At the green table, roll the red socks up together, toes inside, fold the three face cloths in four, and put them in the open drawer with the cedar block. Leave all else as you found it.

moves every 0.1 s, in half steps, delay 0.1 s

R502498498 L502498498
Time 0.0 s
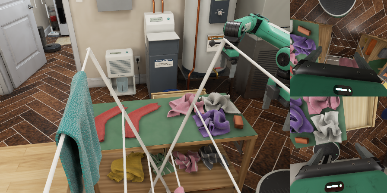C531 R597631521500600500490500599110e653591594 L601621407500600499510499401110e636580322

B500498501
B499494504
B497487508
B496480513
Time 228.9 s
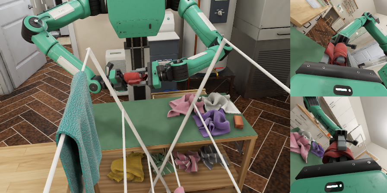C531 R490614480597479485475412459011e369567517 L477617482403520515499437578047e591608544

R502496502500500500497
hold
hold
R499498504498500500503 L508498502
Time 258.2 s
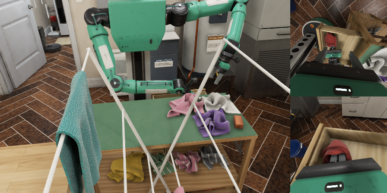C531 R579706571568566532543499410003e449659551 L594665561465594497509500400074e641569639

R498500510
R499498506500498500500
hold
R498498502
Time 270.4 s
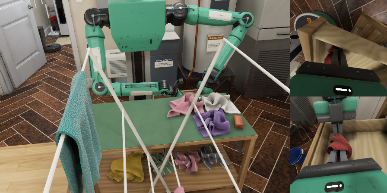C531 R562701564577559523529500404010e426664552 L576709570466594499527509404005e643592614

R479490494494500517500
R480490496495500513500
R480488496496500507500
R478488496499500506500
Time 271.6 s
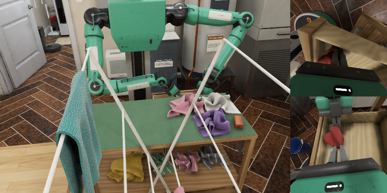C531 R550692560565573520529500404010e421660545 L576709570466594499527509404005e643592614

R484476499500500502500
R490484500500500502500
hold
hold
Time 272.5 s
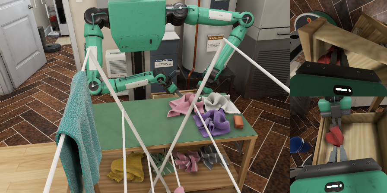C531 R548689560564574520529500404010e420659544 L575709570466594499527509404032e643591614

L502488502500500500510
L504488501
L504488501500500500504
L506484501
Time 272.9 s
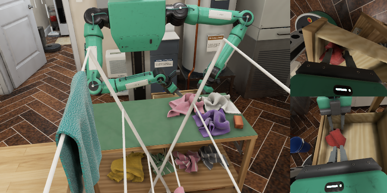C531 R548689560564574520529500404010e420659544 L576707570466594499527509404046e644589615

L506476501500500498504
L506474501
L508472502500500500505
L510466500
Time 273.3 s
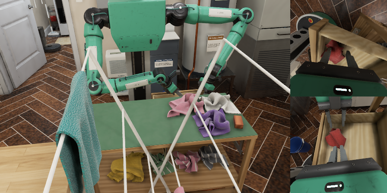C531 R548689560564574520529500404010e420659544 L578702570466594500527510404055e644586618

L513460499500500500505
L513456499
L513458497
L506474499
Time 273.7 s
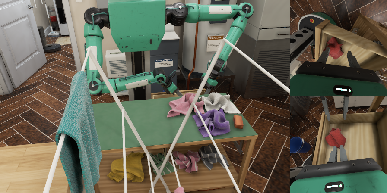C531 R548689560564574520529500404010e420659544 L582693569466594500527510404060e644580624

hold
hold
hold
hold
R490468498502500492503 L499496504495514497500
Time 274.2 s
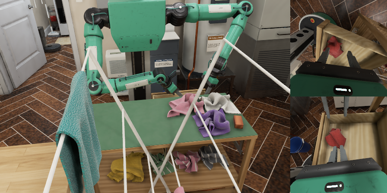C531 R548689560564574520529500404010e420659544 L582692569466594500527510404060e644579624

R484438497504502482505 L499494506491528494500
R480426496504502478500 L496492507491530492500
R480426496506502479500 L494492507491530492500
R482426496506502481500 L496492507491532492500
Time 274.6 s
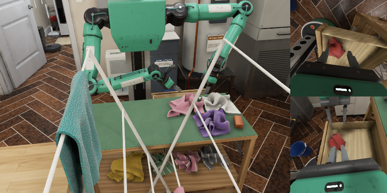C531 R544674559574564521527500404015e412658543 L582691570471596501506503400060e644579625

R482426496506502481505 L499492506493532493500
R482426496506502479500 L497492505493530493500
R481424494507502477500 L497492505491530492500
R479420492507502475500 L496492507491530492500
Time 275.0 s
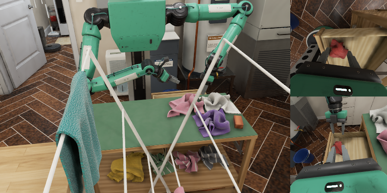C531 R540658557583551522526500403020e405657543 L582689571476597501483497402060e644579625

R482414488508500469505 L496492507491530492500
R483414484509500467500 L497494505491530492500
R481412484509500467500 L497494505491532492500
R480410486509498465500 L494496507493532493500
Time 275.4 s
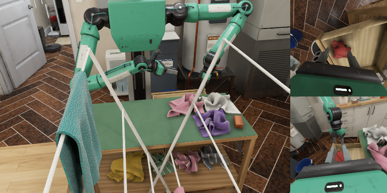C531 R536639553593528524525500403025e398655543 L581688572482598500459493409060e644579625

R481412484509498465505 L494500509495532493500
R479410483509500465500 L494502509497534495500
R480416486501500465500 L492504509497534495500
R487448493464498468500 L492504511497534495500
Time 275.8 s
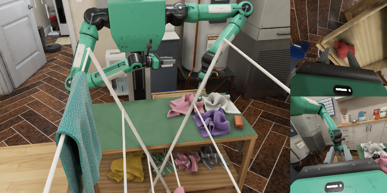C531 R532620549597503525525498403030e392653542 L580689574486599501437492422060e644580623

R494482499422498472500 L494502509497534493500
R498496502404498472500 L494502509497534493500
R498500502399498473500 L492504509497534495500
R498500502397498473500 L492504509497534495500
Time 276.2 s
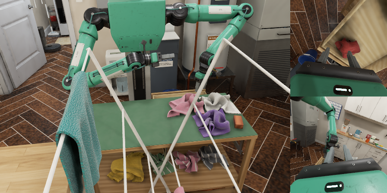C531 R531618549597500525519435427030e391649539 L579690575491600502419494441060e644582621

R497500504400498471500e496488489 L494502509497534493500
R498500502400498471500 L494502509497534493500
R498498502399500473500 L492502509497534495500
R498498502399500473500 L493502507497534495500
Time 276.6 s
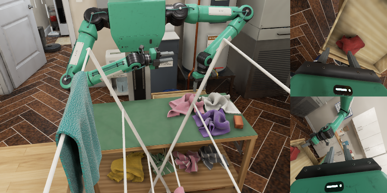C531 R531618549597500525502400493030e389646536 L578691577496600502407496465060e644584620

R498498502402498472500 L493502507497534495503
R498500502400498471500 L492502509497534495500
R497498504405500474500 L494502509497530495500
R497498504434500482500 L497502505499518496500
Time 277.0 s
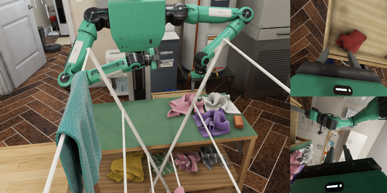C531 R531618549597500525484423562030e388642532 L577692578499600500401499489063e644586618

R497498504465498491500 L498500502
R498498502481500494500e497480485
R501498504483500494500e494448460
R501498506483498494500e493390425
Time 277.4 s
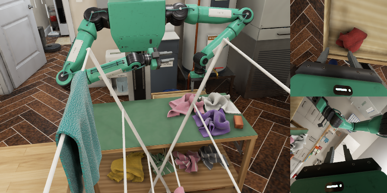C531 R532618549597500525480439577030e387636528 L576692578500600500400500492063e644587618

R496500499482500496500e495378425
R495500495482502496500
R496498501483500494500e501466484
R497498505483500494500
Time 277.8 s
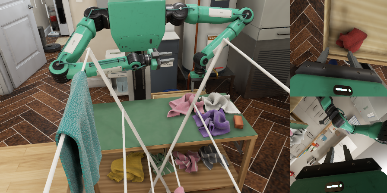C531 R531618548597500525478451584030e387619518 L576692578500600500400500491063e644587618

R497498504482500496500
R499498504478500496500
R499498504449498488500
R499498504419498477500
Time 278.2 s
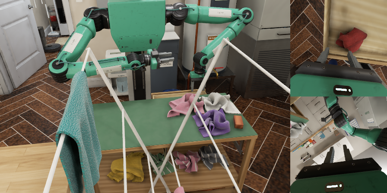C531 R531618549597500525476473593030e387617517 L576692578500600500400500491063e644587618

R498496502403498474500
R498498502399500473500
R498498500400500471500
R498498500400500471500
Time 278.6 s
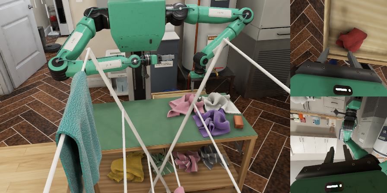C531 R531618549597500525478547585030e387616516 L576692578500600500400500491063e644587618

R498498502399500473500
R498496502401500474500
R498496502397498473500
R498496502397498473500
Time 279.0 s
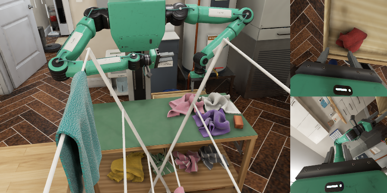C531 R531618549597500525493596528030e387616516 L576692578500600500400500491063e644587618

R500498502399500473500
R500498502401500474500
R498496502399500473500
R497496504399500473500
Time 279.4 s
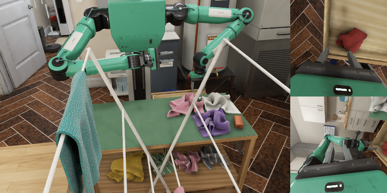C531 R532618549597500525512588454030e387615516 L576692578500600500400500491063e644587618

R497498504399500473500e500500498
R497498504399498473500
R497498504397500473500
R499496506403500474500
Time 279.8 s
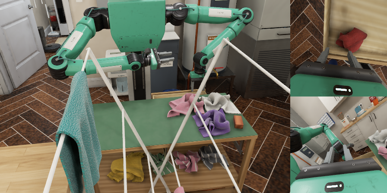C531 R532618549597500526525528407030e387616516 L576692578500600500400500491063e644587618

R497498504438500483500
R497498504477500493500
hold
hold
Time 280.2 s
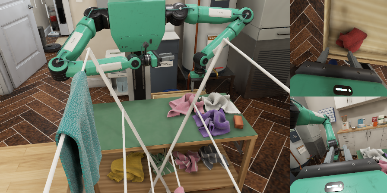C531 R532618549597500525525500403030e387617516 L576692578500600500400500491063e644587618

L490516500506512501497
L482532498512524502500
L478538498516528503500
L480538498516526503500
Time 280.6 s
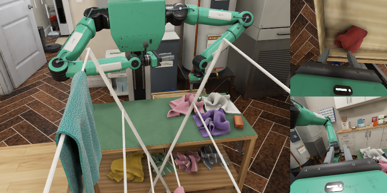C531 R531618549597500525525500403030e387617517 L574698578499600508400498506060e643594612

L488538500508516502500
L495538503
L499538506
L499534504500500500485
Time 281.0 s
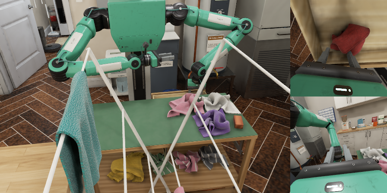C531 R531618549597500525525500403030e387617517 L572707578499599512401497513060e641601607

L498520500
L496506499500500498476
L498498500
L498498500500500500490
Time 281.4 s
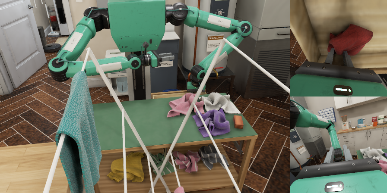C531 R531618549597500525525500403030e387617517 L572710578499599512401498513030e641603606

L498498498500500500490
L498498498500500500490
L498498500500500500490
L498498500498500500492
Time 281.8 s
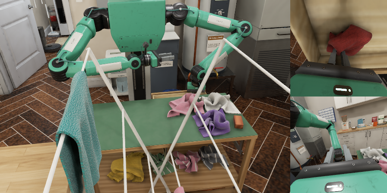C531 R531618549597500525525500403030e387617517 L572709577499599513401498513010e641603606

L498498500498500500495
hold
hold
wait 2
L498498502500500500490
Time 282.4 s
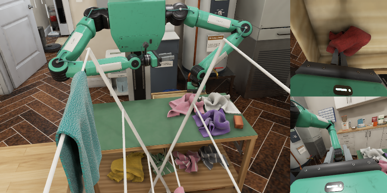C531 R531618549597500525525500403030e387617517 L572709577499599512401498513005e641603606

hold
hold
L496472491496500499500
L491444482492500498500
L490434478492500498500
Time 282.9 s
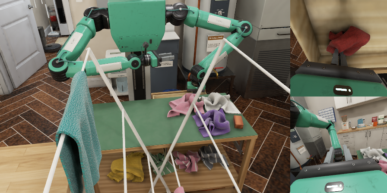C531 R532618549597500525525500403030e387617517 L571705575499600510401498513004e641601607

L488436477492500500500
L486434477492504500500
L483430474494510501500
L481430474496512499500
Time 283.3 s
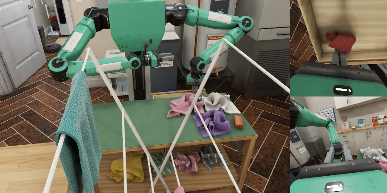C531 R531618549597500525525500403030e387617517 L569691570500600504401499515004e642596608

L481430472496512499500
L481432472496512499500
L483438474496512499500e501486478
L489462483e499492484
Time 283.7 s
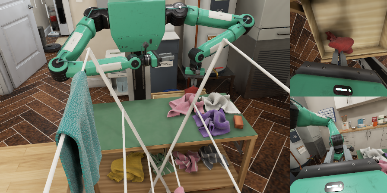C531 R531618549597500525525500403030e387617517 L565676563500600501403500524004e643594605

hold
hold
hold
hold
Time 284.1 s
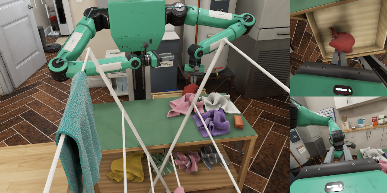C531 R531618549597500525525500403030e387617517 L565673562500600500403500526004e643593605

hold
hold
hold
L498498502
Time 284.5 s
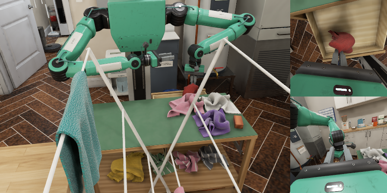C531 R531618549597500525525500403030e387617517 L565673562500600500403500526004e643593605

hold
hold
hold
hold
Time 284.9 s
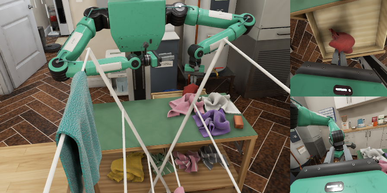C531 R531618549597500525525500403030e387617517 L565673562500600500403500526004e643593605

hold
hold
hold
hold
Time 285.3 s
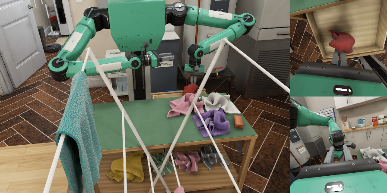C531 R531618549597500525525500403030e387617517 L565673562500600500403500526004e643593605

hold
L500484498502504511500
L504470493504508519500
L504466491504508521500
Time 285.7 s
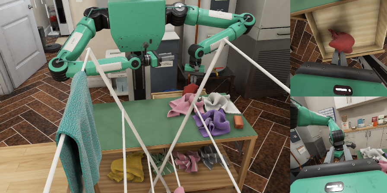C531 R531618549597500525525500403030e387617517 L565671561495600502404495528004e643590608

L504468489503508523500
L504468489505508524500
L505462487504508521500
R498498502 L503446486498516520500
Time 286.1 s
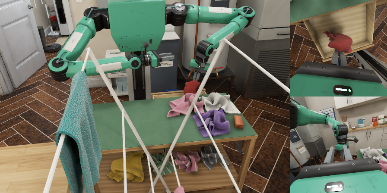C531 R531618549597500525525500403030e387617517 L566664558479598506408478533004e644583615

L499430484494524519500
L499422485492528519500
L499420484490530518500
L499422484490530516500
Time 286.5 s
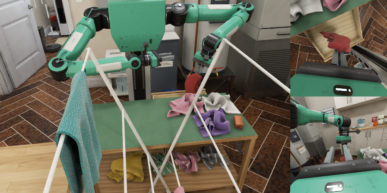C531 R531618549597500525525500403030e387617517 L567649554466594506420468550004e644578621

L499422485490528516500
L496426489487526514500
L493428493484526509500
L493430494482524507500
